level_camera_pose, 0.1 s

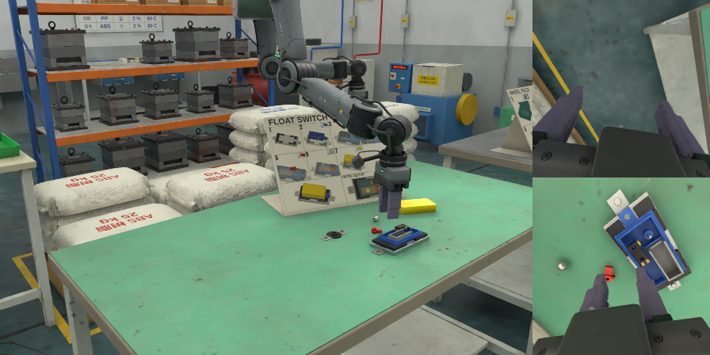R 307 451 1161, -1 100 0, 22 0 -98, 38. L 383 374 2066, 5 100 1, 12 0 -99, 94. Base. Camera 522, 0 29 96, 100 1 0
R577613540499600500522500402038 L596594767505600501512500401094 B500500500

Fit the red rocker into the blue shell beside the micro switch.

R575613542500600500558500419038
